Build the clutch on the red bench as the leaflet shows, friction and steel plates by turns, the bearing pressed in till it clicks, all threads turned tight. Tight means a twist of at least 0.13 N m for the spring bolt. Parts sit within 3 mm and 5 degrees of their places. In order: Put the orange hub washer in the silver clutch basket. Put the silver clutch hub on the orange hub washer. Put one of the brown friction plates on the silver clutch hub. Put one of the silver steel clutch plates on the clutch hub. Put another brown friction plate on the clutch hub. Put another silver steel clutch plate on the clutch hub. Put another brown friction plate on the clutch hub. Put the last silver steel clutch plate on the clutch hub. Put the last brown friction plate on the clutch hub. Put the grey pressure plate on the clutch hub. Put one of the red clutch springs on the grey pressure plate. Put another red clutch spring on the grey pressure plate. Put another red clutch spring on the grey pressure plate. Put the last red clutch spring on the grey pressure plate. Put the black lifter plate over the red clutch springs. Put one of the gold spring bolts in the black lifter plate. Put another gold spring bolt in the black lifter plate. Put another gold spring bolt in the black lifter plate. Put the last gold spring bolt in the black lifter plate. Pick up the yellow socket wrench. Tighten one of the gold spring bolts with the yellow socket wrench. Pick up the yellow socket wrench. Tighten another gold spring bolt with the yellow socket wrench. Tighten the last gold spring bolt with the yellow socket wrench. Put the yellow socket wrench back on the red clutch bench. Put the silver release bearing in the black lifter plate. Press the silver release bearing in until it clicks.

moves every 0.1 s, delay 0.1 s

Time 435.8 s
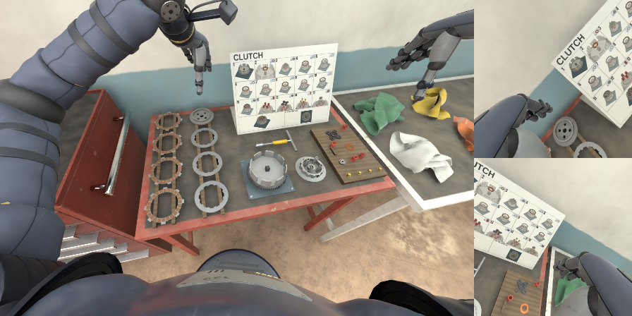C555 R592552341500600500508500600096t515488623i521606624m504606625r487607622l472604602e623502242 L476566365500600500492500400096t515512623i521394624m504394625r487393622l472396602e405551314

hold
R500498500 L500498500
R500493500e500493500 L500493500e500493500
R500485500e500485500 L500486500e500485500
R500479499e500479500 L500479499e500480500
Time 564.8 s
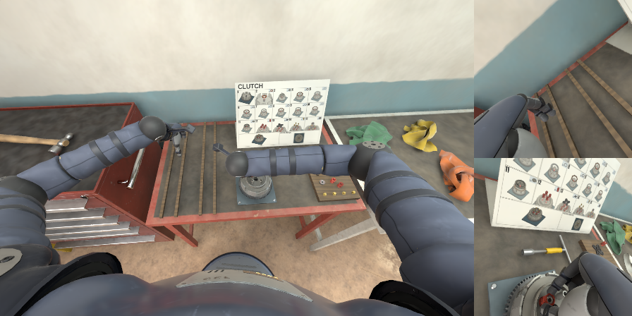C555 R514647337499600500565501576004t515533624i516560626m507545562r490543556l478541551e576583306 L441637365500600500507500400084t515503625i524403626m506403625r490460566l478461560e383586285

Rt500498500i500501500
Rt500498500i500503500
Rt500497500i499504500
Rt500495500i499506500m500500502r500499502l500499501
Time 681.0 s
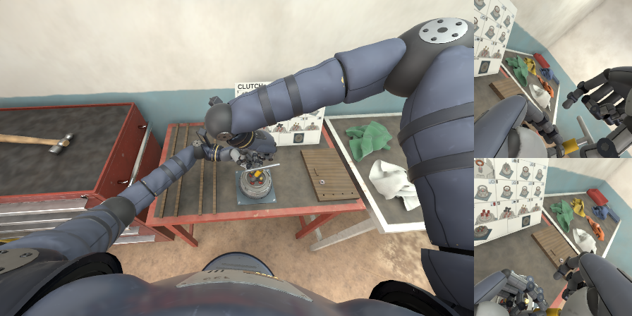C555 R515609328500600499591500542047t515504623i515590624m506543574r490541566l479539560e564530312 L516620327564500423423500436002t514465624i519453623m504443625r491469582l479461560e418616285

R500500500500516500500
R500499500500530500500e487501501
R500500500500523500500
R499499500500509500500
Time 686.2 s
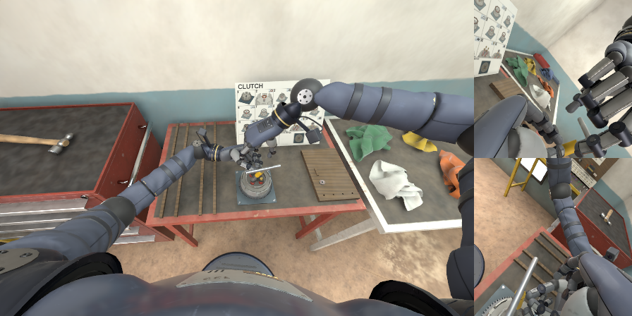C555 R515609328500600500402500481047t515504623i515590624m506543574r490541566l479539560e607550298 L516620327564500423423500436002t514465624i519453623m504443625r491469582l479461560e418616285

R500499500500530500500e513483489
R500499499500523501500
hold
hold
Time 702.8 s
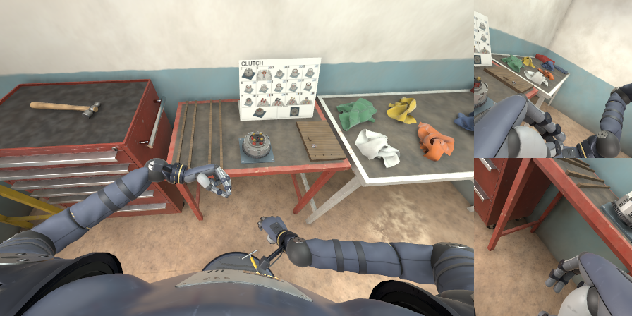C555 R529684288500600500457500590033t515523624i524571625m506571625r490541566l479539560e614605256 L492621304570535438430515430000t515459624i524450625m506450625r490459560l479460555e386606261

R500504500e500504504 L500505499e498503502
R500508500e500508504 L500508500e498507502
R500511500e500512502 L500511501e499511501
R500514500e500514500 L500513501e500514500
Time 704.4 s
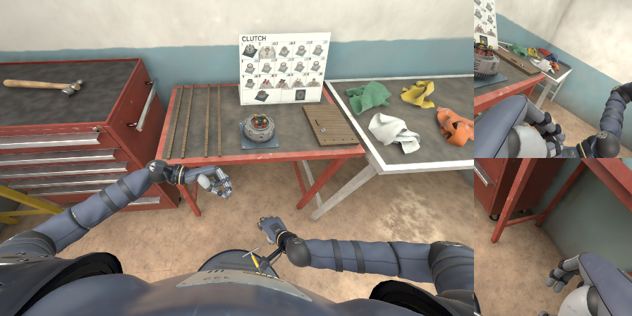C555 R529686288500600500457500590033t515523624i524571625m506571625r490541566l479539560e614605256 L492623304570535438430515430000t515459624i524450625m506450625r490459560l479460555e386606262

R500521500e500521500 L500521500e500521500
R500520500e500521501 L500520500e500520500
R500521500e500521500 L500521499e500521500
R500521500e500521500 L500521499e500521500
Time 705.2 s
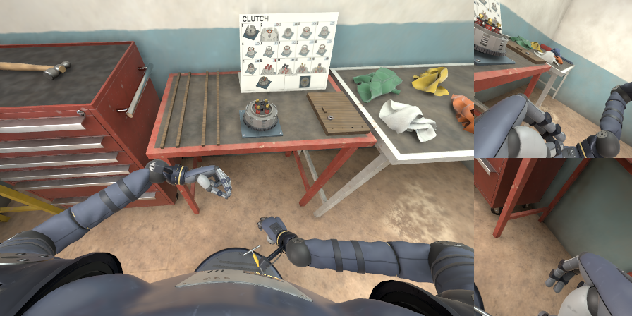C555 R529686288500600500457500590033t515523624i524571625m506571625r490541566l479539560e614605256 L492623304570535438430515430000t515459624i524450625m506450625r490459560l479460555e386606261

R500520500e500521500 L500520500e500521500
R500520500e500521500 L500520500e500521500
R500521500e500521500 L500521500e500521500
R500521500e500521500 L500521500e500521500
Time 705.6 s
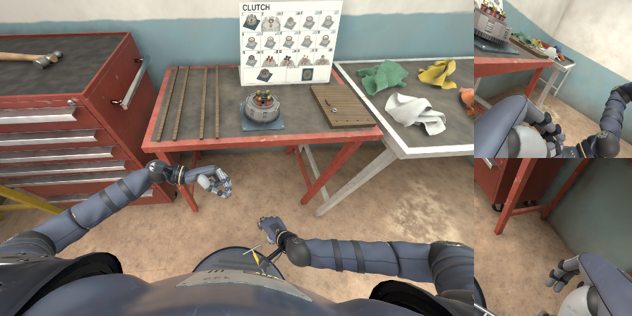C555 R529686288500600500457500590033t515523624i524571625m506571625r490541566l479539560e614604256 L492623304570535438430515430000t515459624i524450625m506450625r490459560l479460555e386605261

R500520500e500521500 L500521500e500521500
R500521499e500521500 L500521500e500521500
R500521500e500521500 L500520500e500520500
R500521500e500521500 L500521500e500520500
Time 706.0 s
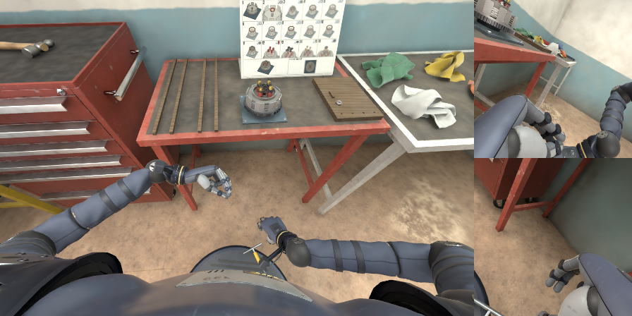C555 R529686288500600500457500590033t515523624i524571625m506571625r490541566l479539560e614605256 L492623304570535438430515430000t515459624i524450625m506450625r490459560l479460555e386606261

R500520500e500520500 L500520500e500520500
R500520500e500520500 L500520500e500520500
R500519500e500520500 L500519500e500520500
R500521500e500521500 L500521500e500521500
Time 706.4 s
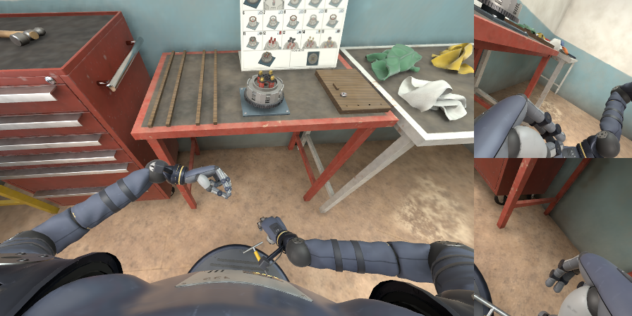C555 R529686288500600500457500590033t515523624i524571625m506571625r490541566l479539560e614605256 L492623304570535438430515430000t515459624i524450625m506450625r490459560l479460555e386606261

R500521500e500521500 L500521500e500521500
R500521500e500521500 L500521500e500521500
R500520500e500521500 L500520500e500520500
R500520500e500520500 L500520500e500520500
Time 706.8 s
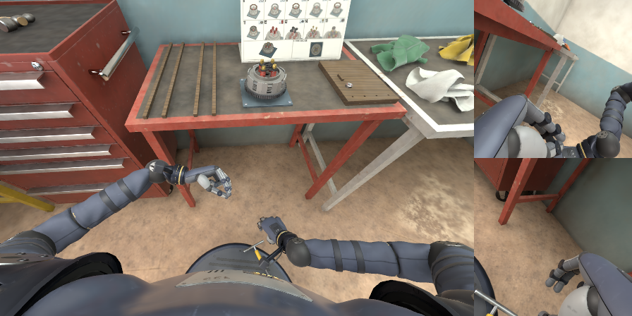C555 R529686288500600500457500590033t515523624i524571625m506571625r490541566l479539560e614605256 L492623304570535438430515430000t515459624i524450625m506450625r490459560l479460555e386606261

R500520500e500520500 L500520500e500520500
R500519500e500520501 L500520500e500520500
R500520500e500520501 L500520500e499520500
R500519500e500520500 L500519500e499520500
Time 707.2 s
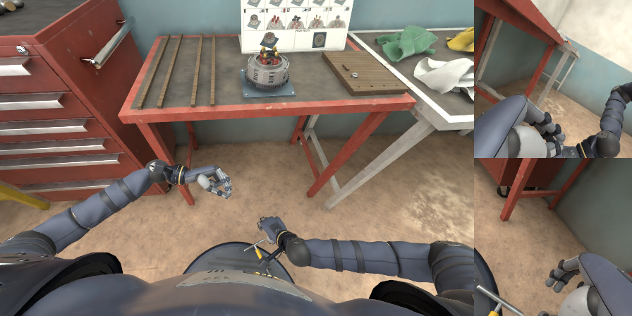C555 R529686288499600500457500590033t515523624i524571625m506571625r490541566l479539560e614605256 L492623304570535438430515430000t515459624i524450625m506450625r490459560l479460555e386606262

R500517500e501520500 L500517500e499519501
R500513500e502517501 L500513500e498517501
R501510500e501512501 L500510500e499512501
R501507500e500507500 L500506500e500507500
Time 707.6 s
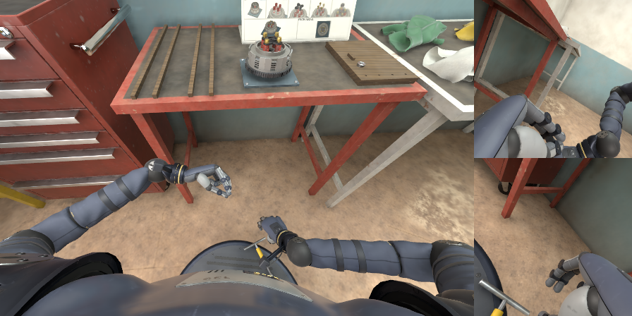C555 R529684288500600500457500590033t515523624i524571625m506571625r490541566l479539560e614605257 L492621304570535438430515430000t515459624i524450625m506450625r490459560l479460555e385605262

L500503499e500503500
hold
L500501500
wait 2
R491504495500499499500t500502500i500498500m500498500
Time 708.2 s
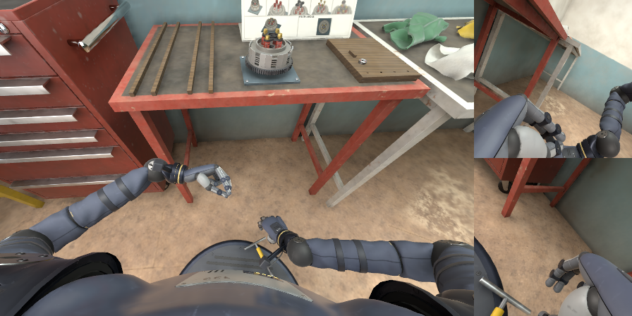C555 R529684288500600500457500590033t515523624i524571625m506571625r490541566l479539560e615604257 L492621304570535438430515430000t515459624i524450625m506450625r490459560l479460555e385605262

R483508490t500505499m500498499r500500499l500500499
R478510487500499500500t501521495i499490498m500490497r500500498l500500498
R477511486500499500500t500503500i500498500m500499500r500499500l501500500
R475510486500498500500t501515495i499491498m500492498r500500499l501500499
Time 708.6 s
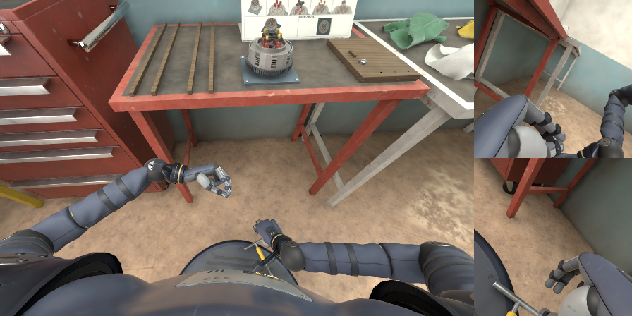C555 R522687284500600500456500590015t516535622i523565624m506565624r490540565l478539559e608611256 L492621304570535438430515430000t515459624i524450625m506450625r490459560l479460555e385605262

R476510486500498500500t499492502i501502501m500501502r500500501l500500501
R479509488m500501501e482513500
R484508490500499500500
R491504495
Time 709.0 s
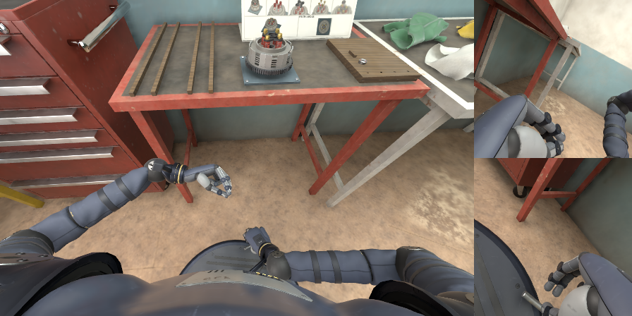C555 R512691279500600500454500589021t515530624i524566625m506565625r490540566l478539560e600617256 L492621304570535438430515430000t515459624i524450625m506450625r490459560l479460555e385605262

hold
hold
R500500500
hold
R500505500
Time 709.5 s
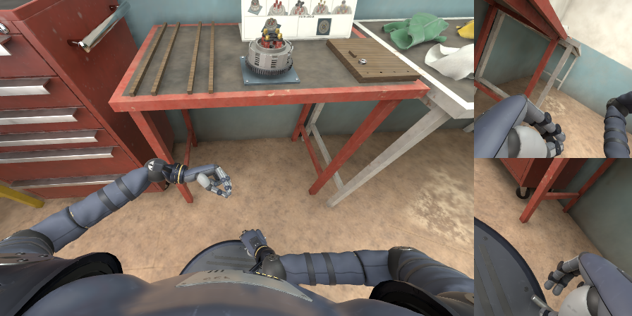C555 R511692278500600500454500589023t515528624i524566625m506566625r490540566l478539560e600618255 L492621304570535438430515430000t515459624i524450625m506450625r490459560l479460555e385605262

R501510500
R501512500
R501511501
R501511501
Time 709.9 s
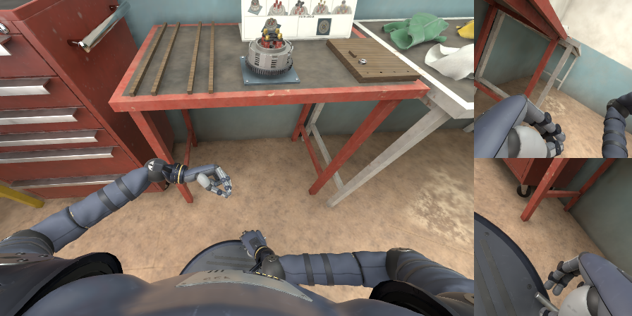C555 R511697278500600500454501589023t515528624i524566625m506566625r490540566l478539560e599618254 L492621304570535438430515430000t515459624i524450625m506450625r490459560l479460555e385605262

R501510501
R500506501
hold
R500500500
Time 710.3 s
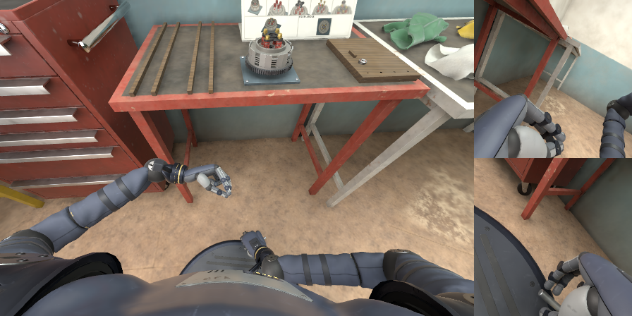C555 R512699278500600500454500589023t515528624i524566625m506566625r490540566l478539560e598619254 L492621304570535438430515430000t515459624i524450625m506450625r490459560l479460555e385605262

hold
Rt500504500i500496500m500496500
Rt500505500i500495500
Ri500495500m500496500
Rt500504500i500495500m500495500
Rt500503500i500495500
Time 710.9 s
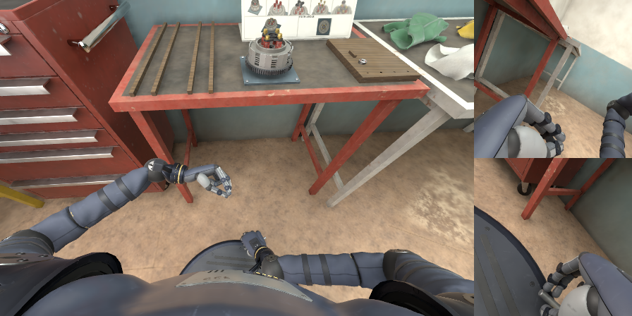C555 R512699278500600500454500589013t515533624i524561626m506561625r490540566l478539560e598619254 L492621304570535438430515430000t515459624i524450625m506450625r490459560l479460555e385605262

Rt500503500i500494500m500495500
Rt500504500i500494500m500495500
Rt500504500i500499499m500499500
Rt501514495i498492497m500494497r500500499l501500499
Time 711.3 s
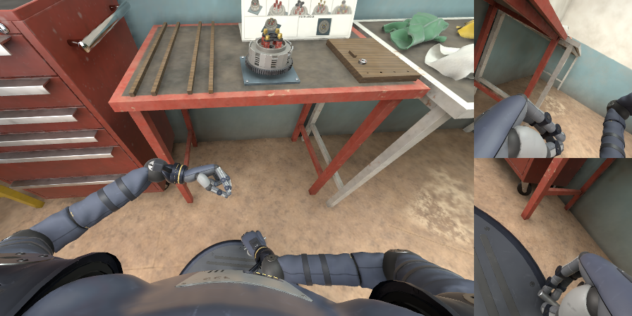C555 R512699278500600500454500589007t515535625i525556626m506557626r490540566l478539560e598619254 L492621304570535438430515430000t515459624i524450625m506450625r490459560l479460555e385605262

Rt504528487i496485494m499488493r500500497l501500497
Rt506538478i495479490m498482489
Rr500500497l501500497
Rt505537479i495478489m497481489r500500497l501500498
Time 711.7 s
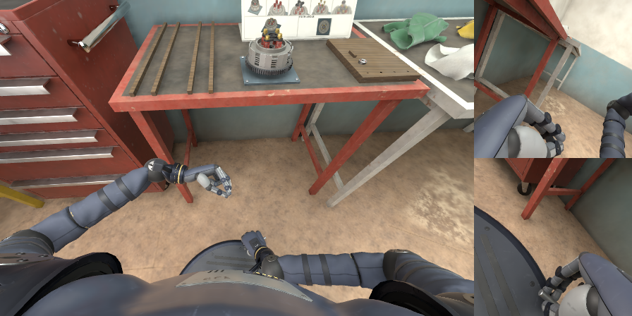C555 R512699278500600500454500589003t515538624i524556626m509556624r490540563l479539557e598619254 L492621304570535438430515430000t515459624i524450625m506450625r490459560l479460555e385605262

Ri495479490m495482490r500500497l500500498
Rr500500497l500500498
hold
R500496500t505537479m496482490r500501497l500501498
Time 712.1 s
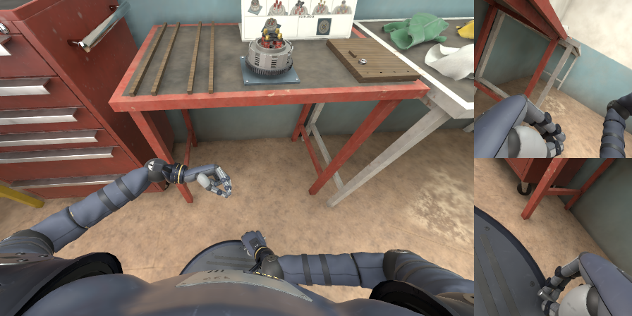C555 R512699278500600500454500589003t515538624i524555625m509556624r490540560l479539554e598619254 L492621304570535438430515430000t515459624i524450625m506450625r490459560l479460555e385605262

R500491500
R500487500e504496504
R499484500r499501498l500501498e504496505
R500481500e505496504
